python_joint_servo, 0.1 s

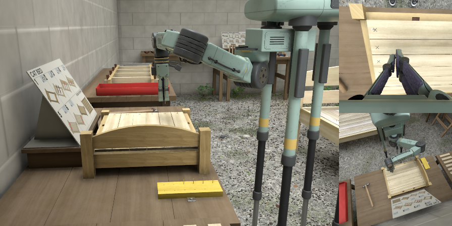R joints -43 109 79 124 -114 -91 -83, 565 -140 180, -4 4 -100, 0 100 4, 2. Torso joints 598. Base. Camera 645 1261 489, -7 -96 -26, -100 8 -1
arm.servo_j([-0.746, 1.908, 1.371, 2.160, -1.995, -1.587, -1.446])
arm.gripper.move(0.002)
torso.move(0.598)
base.move(0.000, 0.000, 0.000)

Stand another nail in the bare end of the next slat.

arm.servo_j([-0.599, 1.874, 1.394, 2.106, -1.957, -1.596, -1.537])
arm.gripper.move(0.000)
